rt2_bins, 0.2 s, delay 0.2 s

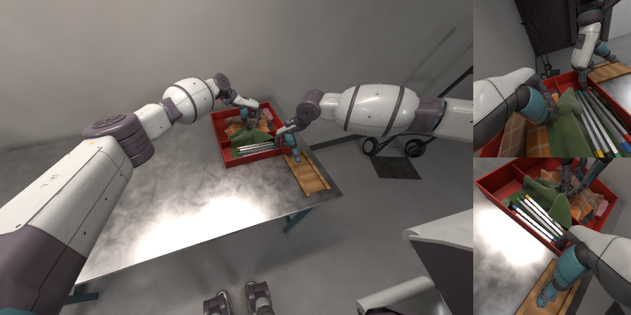R 553 -355 57, -49 -5 -87, 85 19 -49, 85, tips 21 -14 152, 22 129 152, 9 54 93. L 743 -252 81, -30 -15 -94, -9 99 -13, 0, tips 20 -48 151, 25 -66 153, 8 -56 79. Base. Head -14 54. Camera 163 -18 673, 56 -14 -81, -25 -97 0

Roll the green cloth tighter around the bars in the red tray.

0 128 128 128 128 128 128 80 128 128 128 128 124 129 128 128 128 128 128 128 128 128 128 255 128 128 128 128 128 128 128 128 128 128 128 128 128 128
